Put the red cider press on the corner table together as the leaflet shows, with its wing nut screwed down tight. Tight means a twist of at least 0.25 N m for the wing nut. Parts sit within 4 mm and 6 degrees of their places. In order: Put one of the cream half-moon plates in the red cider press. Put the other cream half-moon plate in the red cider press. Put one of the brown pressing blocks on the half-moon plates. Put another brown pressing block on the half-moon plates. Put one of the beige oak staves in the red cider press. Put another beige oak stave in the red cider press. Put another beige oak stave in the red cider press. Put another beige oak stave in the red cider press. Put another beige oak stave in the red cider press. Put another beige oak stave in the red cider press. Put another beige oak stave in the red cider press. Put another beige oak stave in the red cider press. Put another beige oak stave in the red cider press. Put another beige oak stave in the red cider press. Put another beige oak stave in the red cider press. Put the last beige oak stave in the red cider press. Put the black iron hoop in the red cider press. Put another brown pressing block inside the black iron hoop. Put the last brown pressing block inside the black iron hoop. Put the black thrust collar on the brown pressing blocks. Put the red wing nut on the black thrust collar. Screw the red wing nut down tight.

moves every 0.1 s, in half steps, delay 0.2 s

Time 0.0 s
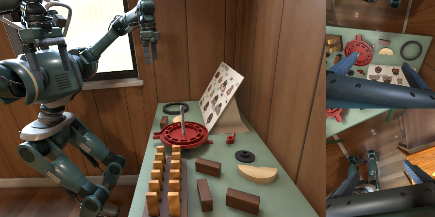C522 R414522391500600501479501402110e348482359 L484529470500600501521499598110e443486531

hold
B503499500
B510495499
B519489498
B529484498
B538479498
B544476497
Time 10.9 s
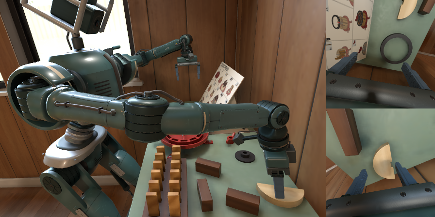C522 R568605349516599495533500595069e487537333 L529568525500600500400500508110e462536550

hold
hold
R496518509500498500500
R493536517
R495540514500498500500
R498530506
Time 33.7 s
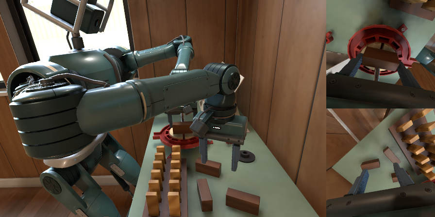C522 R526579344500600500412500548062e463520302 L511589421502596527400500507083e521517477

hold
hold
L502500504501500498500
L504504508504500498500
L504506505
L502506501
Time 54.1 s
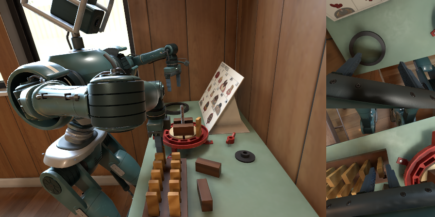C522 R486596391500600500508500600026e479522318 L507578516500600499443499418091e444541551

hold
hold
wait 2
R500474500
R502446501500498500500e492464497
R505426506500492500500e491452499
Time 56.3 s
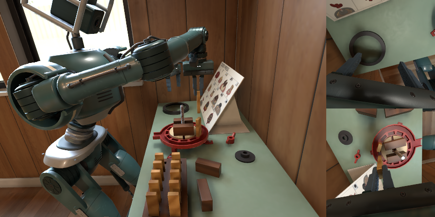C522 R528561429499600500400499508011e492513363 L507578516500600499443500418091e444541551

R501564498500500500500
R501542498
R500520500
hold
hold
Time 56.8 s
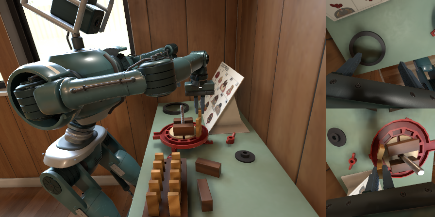C522 R528581429500600500400500507011e493524362 L507578516500600499443499418091e444541551

hold
R501500498
R501502498501500498500
R501506498
R501508498
R500510500
R500510500
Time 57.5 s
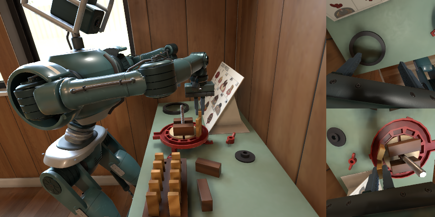C522 R528582429500600500400500507011e494524362 L507578516500600499443499418091e444541551

R500510500
R500512500
R500512500
R500510500
R500508500
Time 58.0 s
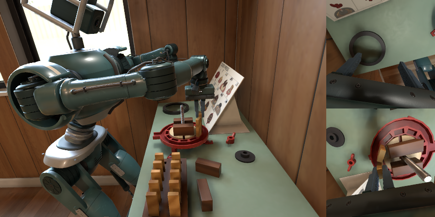C522 R529586429500600500400500507011e494526362 L507578516500600499443499418091e444541551

hold
hold
hold
R500498500500500500510
R500498500500500500509
R500500500
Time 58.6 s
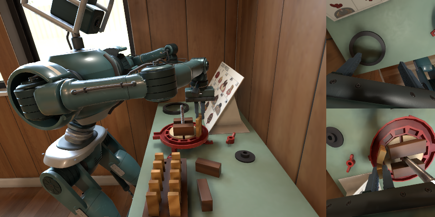C522 R529587429500600500400500507011e494527362 L507578516500600499443499418091e444541551

hold
R500488500
R500464500
R498452499500496500500
R496452495500494500500
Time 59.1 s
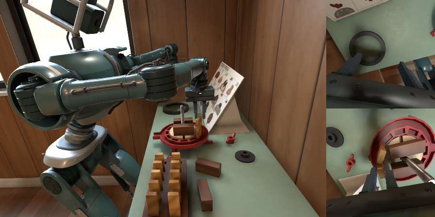C522 R528587429500600500400500507020e494526362 L507578516500600499443499418091e444541551

R486466478500480500500
R472486453500458500500
R457506428500438500506
R449522413499422502500
R445530405499416502500
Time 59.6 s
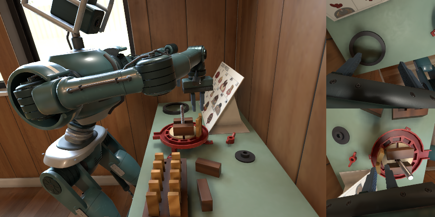C522 R526576426501600500400501495020e493521355 L507578516500600499443499418091e444541551

R443530404499414502500
R442530405499414502500e457510404
R444530406499414502500
R447526412499420502500
R454524426499434502500
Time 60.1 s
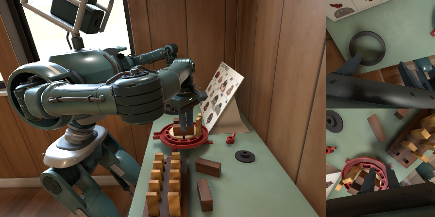C522 R512582401500600500431500427026e484525327 L507578516500600499443499418091e444541551

R468522445499450502500
R480518466500468500500
R490512483500484500500
hold
hold
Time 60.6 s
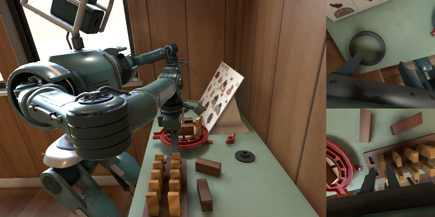C522 R500589380500600500489500401026e472528310 L507578516500600499443499418091e444541551

R500500500
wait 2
R505516496
R507532493498502499500
R505532496
R502524501500500500474
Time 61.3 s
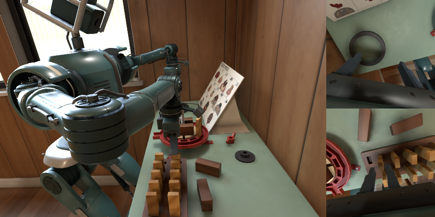C522 R499591379500600500491500400026e472529309 L507578516500600499443499418091e444541551

R500514500
R501506498
hold
hold
hold
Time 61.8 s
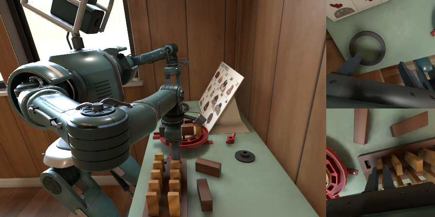C522 R500597379500600500491500400012e472532309 L507578516500600499443499418091e444541551

hold
R500476500
R499450502
R501432506500502500500
R505426513500506500500e508458510
R517436539500520500500e528456537
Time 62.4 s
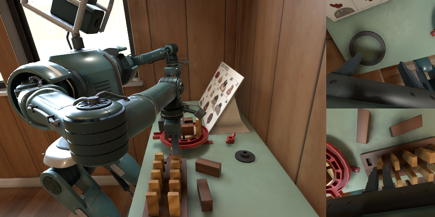C522 R500592379500600500491500400011e472529309 L507578516500600499443499418091e444541551

R530448568500534500500e546466559
R539450586500540500500
R542448593500544500500
R544448597500548500500
R544448597503548500500
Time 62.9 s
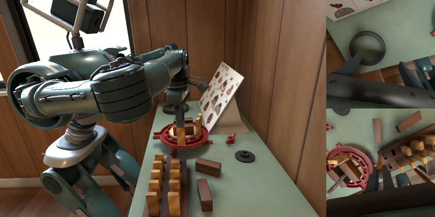C522 R507573395500600499464499407011e481519321 L507578516500600499443500418091e444541551

R544448597503548500500
R543448596501548498500
R542452593501546498500
R540462589501544498500
R536490574500538500500
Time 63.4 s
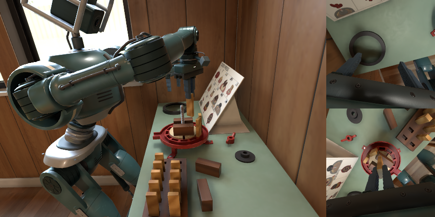C522 R519559422499600500426499433011e490511350 L507578516500600499443500418091e444541551

R529522557500528500500
R519564533501516498500
R510594514501508498500
R505596503
R503582500
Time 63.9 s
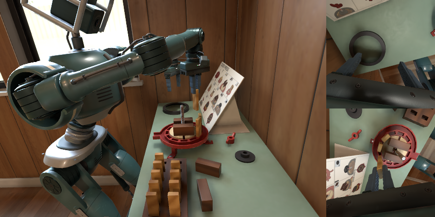C522 R527565438499600500410499456011e491512371 L507578516500600499443500418091e444541551

R500560497
R500536497
R500516500
hold
hold
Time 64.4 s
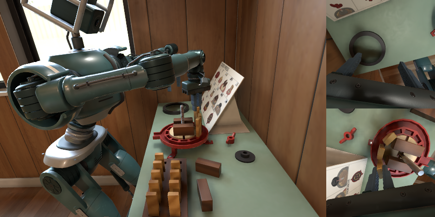C522 R527582438499600500410500456011e493522371 L507578516500600499443499418091e444541551

hold
R501500498498500499500
R501504498
R501506498
R501508498
R500510500
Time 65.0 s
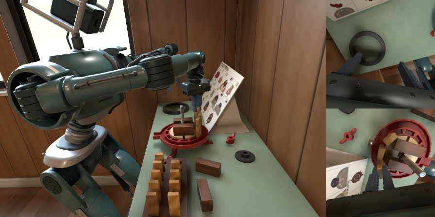C522 R527583438500600499410500456011e493522371 L507578516500600499443499418091e444541551

R500512500
R500512500
R500510500
R500510500
R500510500
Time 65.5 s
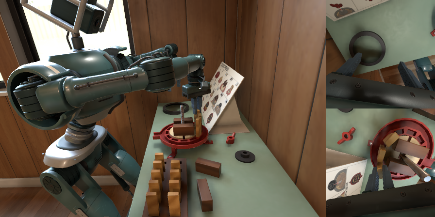C522 R527585438500600500410500456011e493523371 L507578516500600499443499418091e444541551

R501508498
hold
R500500500498500499500
hold
hold
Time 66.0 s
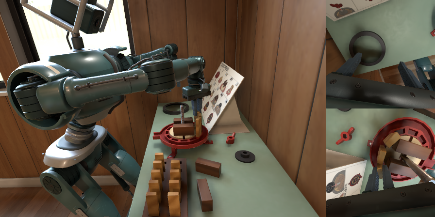C522 R527587438500600500410500456011e493525371 L507578516500600499443499418091e444541551

R501500498500500500510
R501500498500500500509
hold
hold
R500488500
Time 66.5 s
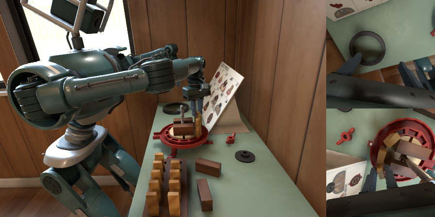C522 R527587438500600499410500456020e493524371 L507578516500600499443499418091e444541551

R500466500
R498452499500498500500
R496450495500496500500
R488464475500488500500
R478484445500476500500
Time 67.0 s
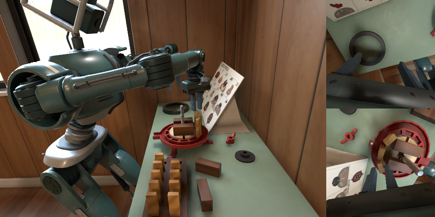C522 R527581438500600499410500456020e493521371 L507578516500600499443499418091e444541551

R469504419500466500506
R462516405502460501500e488496389
R454522399502456501500
R447524399499452502500
R439526403499452502500
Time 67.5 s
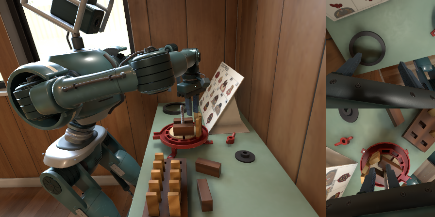C522 R519578418501600500427501432026e492518351 L507578516500600499443499418091e444541551

R431526410499452502500
R425524415499454502500
R419524421499454502500
R422524430499458502500
R433520443499464502500
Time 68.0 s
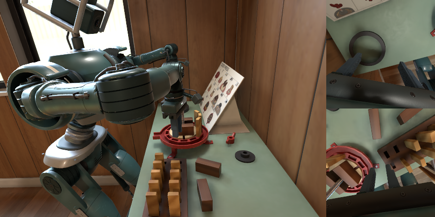C522 R503584395500600500460501408026e482521323 L507578516500600499443499418091e444541551

R450518460499474502500e464502460
R468516475499484502500
R483512486499490502500
hold
hold
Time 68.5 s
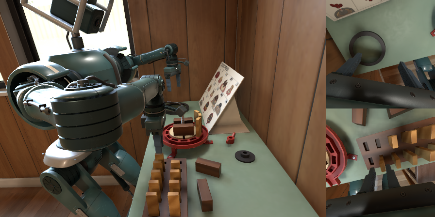C522 R486589381500600500490500400026e470523308 L507578516500600499443499418091e444541551

hold
R501516498498502499500
R502532497
R501532498
R500524500501500498474
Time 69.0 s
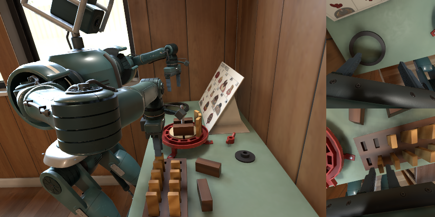C522 R486592380500600499490499400026e470524308 L507578516500600499443499418091e444541551

R500514500
R498508499
hold
hold
hold
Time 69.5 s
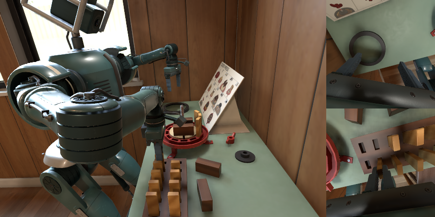C522 R486597380501600500490500400011e470527307 L507578516500600499443499418091e444541551

hold
R500474500
R500446500
R504432505500498500500
R512436514500492500500
R535454537499482502500
R558476560499472502500
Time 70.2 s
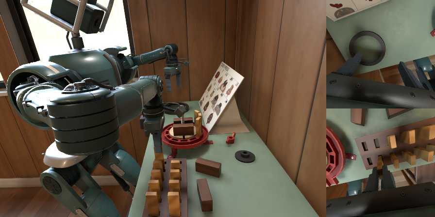C522 R486589380501600500490500400011e469522307 L507578516500600499443499418091e444541551

R575486577500464500500e561492580
R584488586502460501500e558492587
R585488587502460501500
R582490582501462498500
R565496568501468498500
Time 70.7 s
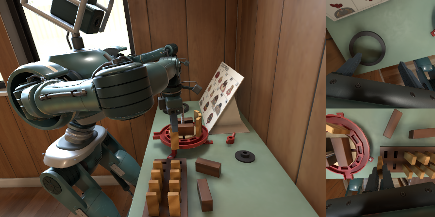C522 R501580395500600499515499401011e483518325 L507578516500600499443500418091e444541551

R549502549501476498500
R529514525501486498500
R511524508
R503520502
hold
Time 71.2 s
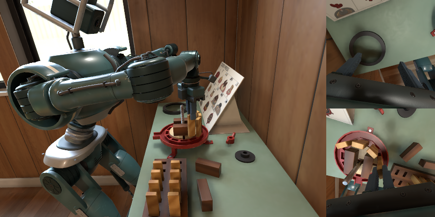C522 R518579414499600500543500410011e491520344 L507578516500600499443500418091e444541551

hold
hold
R500500500
R500502503500500497500
R500506503
R499508502
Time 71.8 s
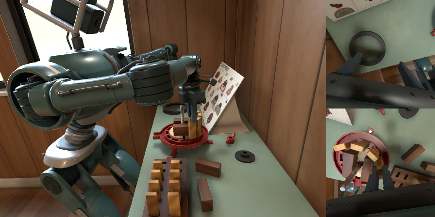C522 R519582414500600500544500410011e491522344 L507578516500600499443499418091e444541551

R500510500
R500512500
R500512500
R500510500
R500510500
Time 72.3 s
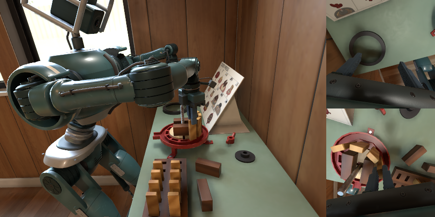C522 R519585415501600500544500410011e491523344 L507578516500600499443499418091e444541551

R500510500
R500508500
hold
hold
R500500500500500500510
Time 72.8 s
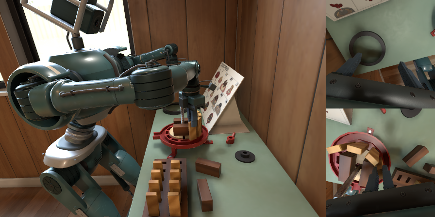C522 R519587415501600500544500410011e491524344 L507578516500600499443499418091e444541551

R500500500500500500509
hold
hold
R500496500
R500476500
R498454499
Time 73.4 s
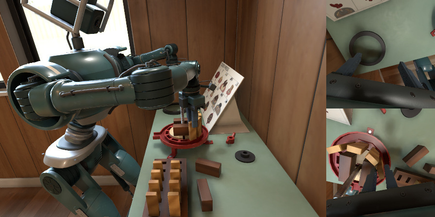C522 R519587415501600500544500410020e491524344 L507578516500600499443499418091e444541551

R496448492
R493458483500504500500
R481482457500516500500
R469506427500526500506
R459524402502532501500
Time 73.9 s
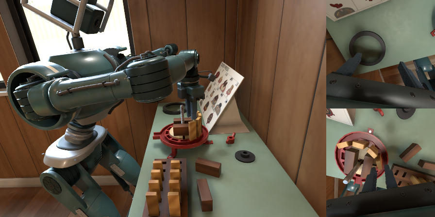C522 R518577413501600500543499410020e490519342 L507578516500600499443499418091e444541551

R453532396500536503500e450508404
R452534395499538502500
R454534395499536502500
R458530407499532502500
R465526424499526502500
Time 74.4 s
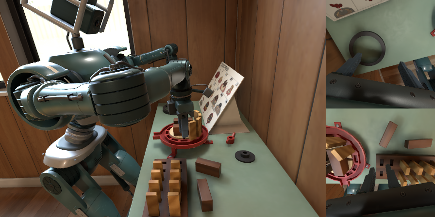C522 R508582390500600500517500401026e478521317 L507578516500600499443499418091e444541551

R477522449499518502500
R489518470500510500500
R495510487500504500500
hold
hold
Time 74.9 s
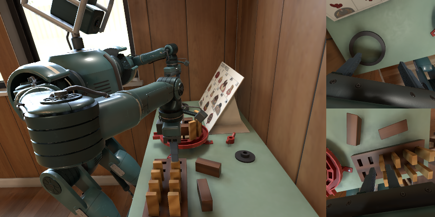C522 R499590369500600500491500400026e464525302 L507578516500600499443499418091e444541551

hold
R503516500
R504532501
R502532501
R500522500498500499474
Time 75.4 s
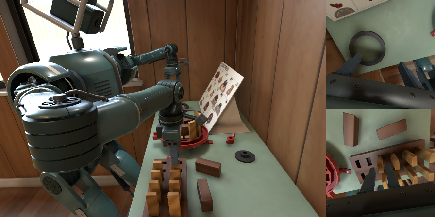C522 R499591369500600500491500400026e464526302 L507578516500600499443499418091e444541551

R500514500
R500508500
hold
hold
hold
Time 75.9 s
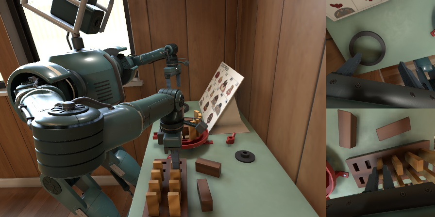C522 R499597369500600500491500400011e465529303 L507578516500600499443499418091e444541551

hold
R500474500e500480503
R500446500
R503432507
R503436517
R511454547502498501500
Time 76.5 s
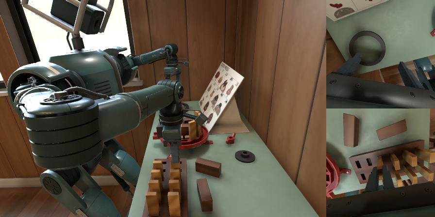C522 R499589369500600499491499400011e464525303 L507578516500600499443499418091e444541551

R521476578
R526486602
R529488616500498500500e576486597
R529488616e565482599
R526490609
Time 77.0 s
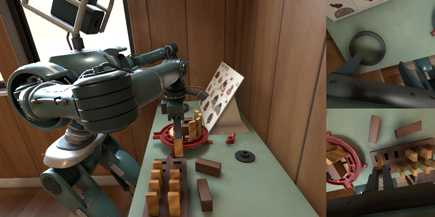C522 R504580388499600499492499400011e476520315 L507578516500600499443500418091e444541551

R521496588
R517502563503498500500
R510514534
R504524512
R502518501500500500500
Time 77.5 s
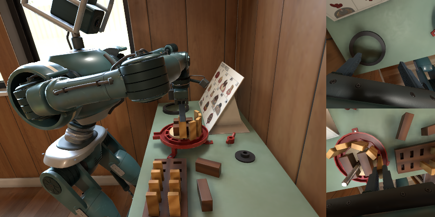C522 R510579412500600500493500400011e489518338 L507578516500600499443500418091e444541551

R500506500
hold
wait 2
R501502498
R501504498500500497500
R500508500
